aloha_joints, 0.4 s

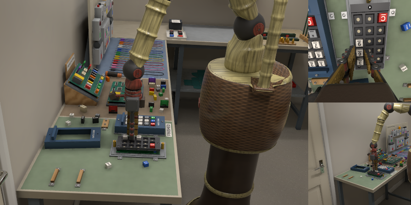R joints -31 29 39 92 0 20 -154, 474 271 61, 0 0 -100, -10 99 0, 24. Torso joints 383. Base. Camera 284 1449 797, 8 -89 -44, -99 -11 5
[-0.548, 0.509, 0.676, 1.603, -0.004, 0.348, -2.694, 0.18, 0.383, 0.000, 0.000, 0.000]

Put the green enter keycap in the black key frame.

[-0.442, 0.398, 0.707, 1.719, -0.010, 0.311, -2.457, 0.21, 0.383, 0.000, 0.000, 0.000]
